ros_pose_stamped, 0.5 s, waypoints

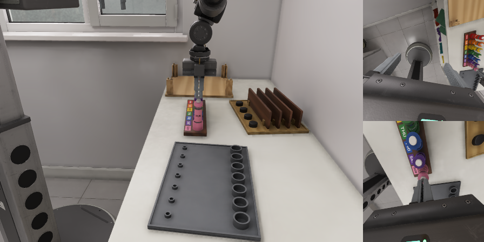R 325 -487 151, 0 0 -100, 47 -88 0, 3. L 457 10 418, 0 0 -100, 0 -100 0, 110. Camera -478 -911 473, 77 47 -42, 52 -85 0
right_pose: {position: {x: 0.3253, y: -0.4874, z: 0.1508}, orientation: {x: 0.971, y: 0.241, z: -0.001, w: 0.000}}
right_gripper: {position: 0.0028}
left_pose: {position: {x: 0.4574, y: 0.0100, z: 0.4176}, orientation: {x: -1.000, y: 0.000, z: 0.000, w: 0.000}}
left_gripper: {position: 0.1100}

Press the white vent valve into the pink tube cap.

right_pose: {position: {x: 0.3255, y: -0.4876, z: 0.1420}, orientation: {x: 0.971, y: 0.241, z: -0.001, w: 0.000}}
right_gripper: {position: 0.0004}
left_pose: {position: {x: 0.4573, y: 0.0100, z: 0.4176}, orientation: {x: -1.000, y: 0.000, z: 0.000, w: 0.000}}
